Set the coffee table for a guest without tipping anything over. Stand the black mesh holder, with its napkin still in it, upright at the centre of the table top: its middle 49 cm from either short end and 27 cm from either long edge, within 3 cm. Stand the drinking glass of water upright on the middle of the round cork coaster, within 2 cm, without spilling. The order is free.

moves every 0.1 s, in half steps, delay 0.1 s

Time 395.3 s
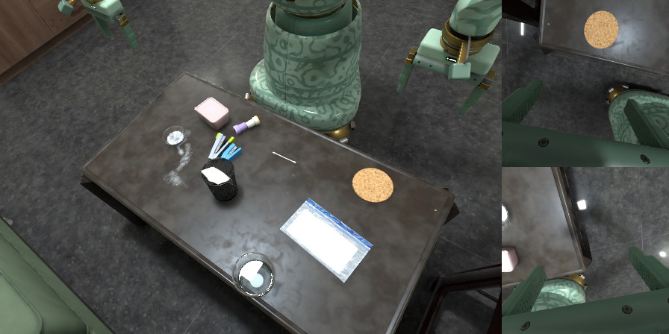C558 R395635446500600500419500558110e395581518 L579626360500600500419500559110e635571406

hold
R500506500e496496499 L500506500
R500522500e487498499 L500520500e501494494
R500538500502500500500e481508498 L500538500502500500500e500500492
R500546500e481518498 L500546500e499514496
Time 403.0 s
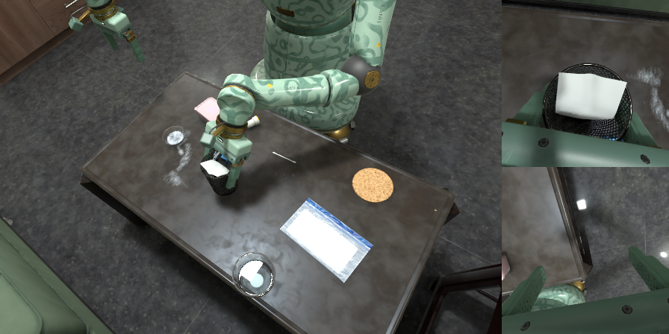C558 R395646446500600500419500558110e390585518 L465665347464587465431500572077e554632388

L561506523
L556514520
L538524514
L518528508
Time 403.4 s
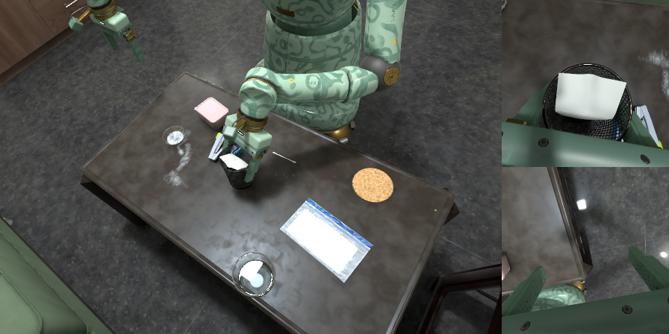C558 R395646446500600500419500558110e390585518 L476667351464587465431500572077e564633391

L507526503
L502520502
hold
L500502500
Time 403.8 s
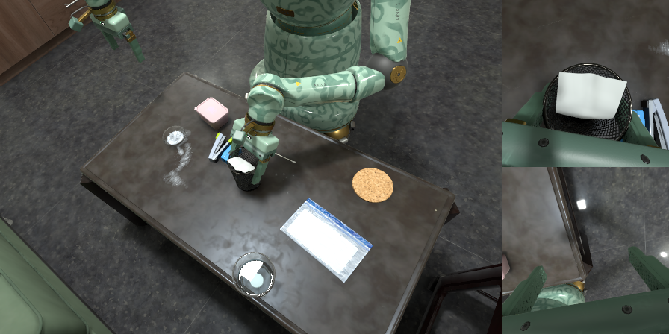C558 R395646446500600500419500558110e390585518 L478672352464587465430500572077e567634392

L500500500
hold
L500500500500500500533
hold
hold
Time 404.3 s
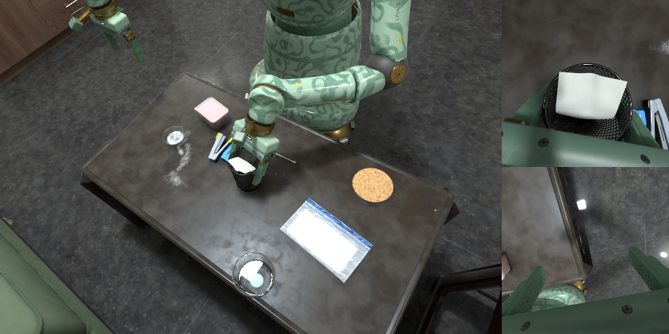C558 R395646446500600500419500558110e390585518 L478673352464587466430500572108e567634392

hold
hold
hold
L506486507
L513470513
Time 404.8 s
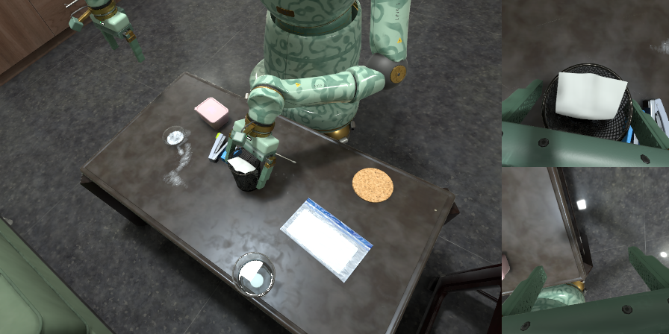C558 R395646446500600500419500558110e390585518 L478673352464587466431500572110e567634392

L523446521e518498500
L530428522
L530428505500496500500
L527442482498492500500
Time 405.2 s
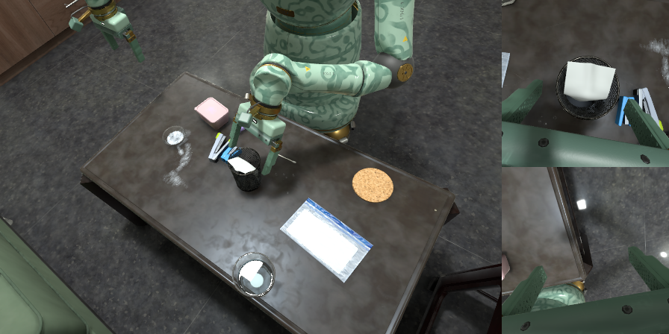C558 R395646446500600500419500558110e390585518 L483661356464586465430500572110e570634393

L520462444498488500500
L515480414498484502500
L513490396497482503500
L512492393495482503500
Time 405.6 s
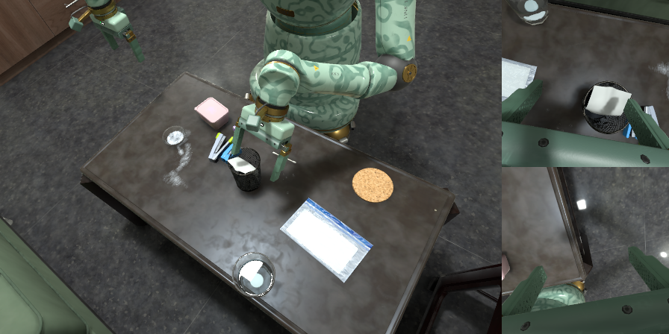C558 R395646446500600500419500558110e390585518 L487654343466586461424499565110e570632389

L512492393495482503500
L512492393497482503500
L510494391497482503500
L510496393495482503500
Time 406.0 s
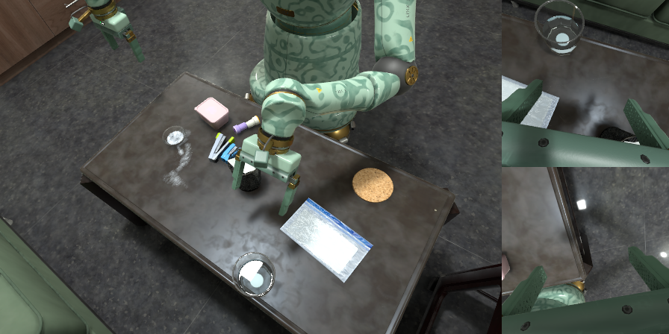C558 R395646446500600500419500558110e390585518 L489653320470584455416499554110e567627381

L507504398494484501500
L505510406494486501500
L499518433496490501500
L495520462
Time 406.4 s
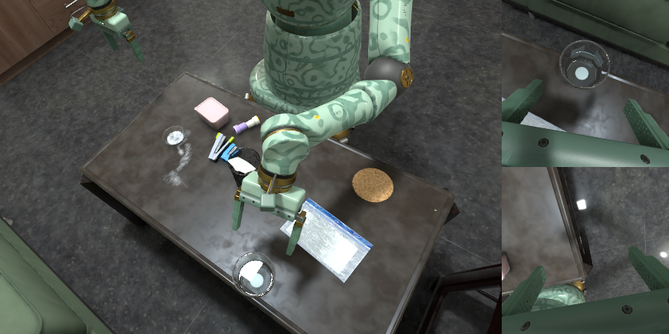C558 R395646446500600500419500558110e390585518 L490655298475582449410500544110e559621372

L497512486
L499504496
hold
hold
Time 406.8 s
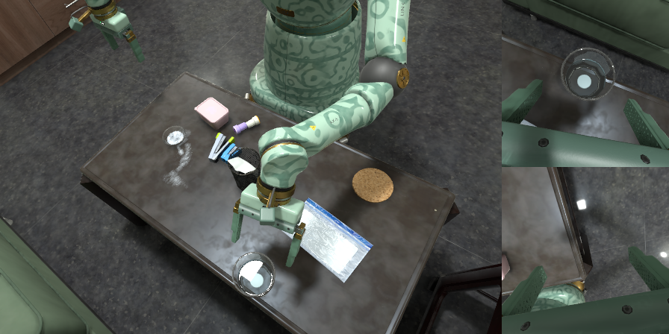C558 R395646446500600500419500558110e390585518 L490657296475582449410500544110e558621372

L495508495
L491520486
L484538475
L478552466
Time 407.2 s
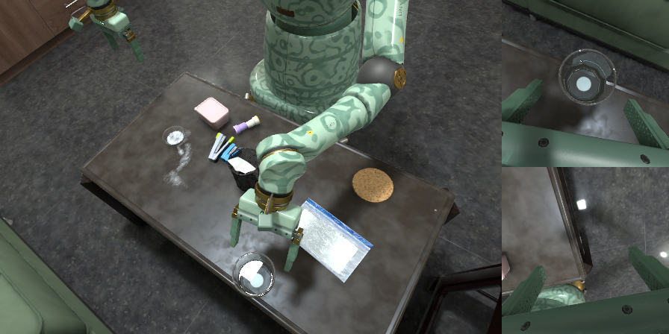C558 R395646446500600500419500558110e390585518 L488660294475582449410500544110e556620371

L479558464
L482554465
L487542472
L492528481
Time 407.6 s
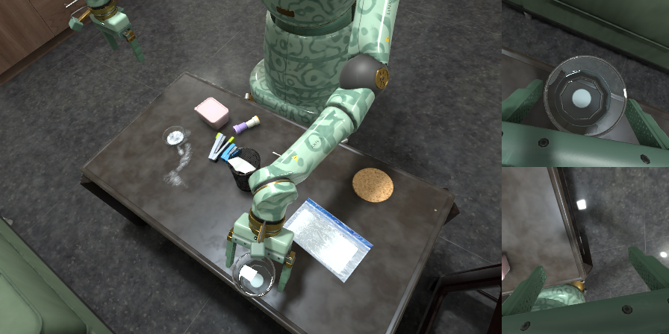C558 R395646446500600500419500558110e390585518 L484672286475582449410500544110e546616368

L496514493
hold
L500498500
L500498500500500500471
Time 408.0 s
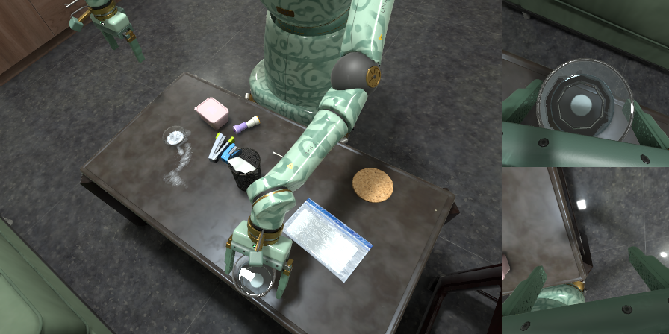C558 R395646446500600500419500558110e390585518 L483675285475582449410500544110e542613367

hold
hold
hold
hold
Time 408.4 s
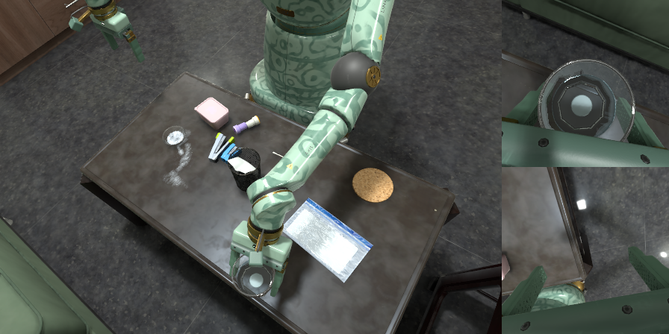C558 R395646446500600500419500558110e390585518 L483675285475582449410500544087e542613367

L500498500500500500493
L500498500500500500504
hold
hold
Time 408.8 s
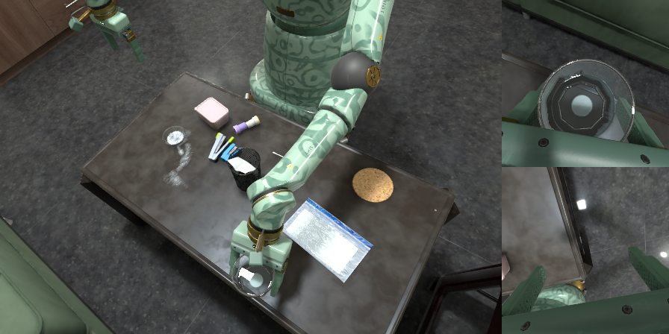C558 R395646446500600500419500558110e390585518 L483675284475582449410500544087e542613367

hold
hold
L500484500
L500470500
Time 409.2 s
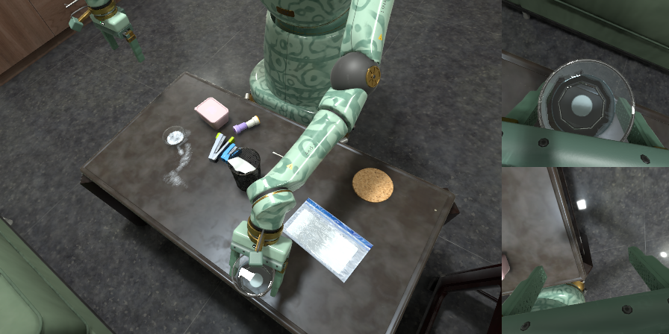C558 R395646446500600500419500558110e390585518 L483675285475582449410500544087e542613367

L500460500
L500462502
L500476502
hold
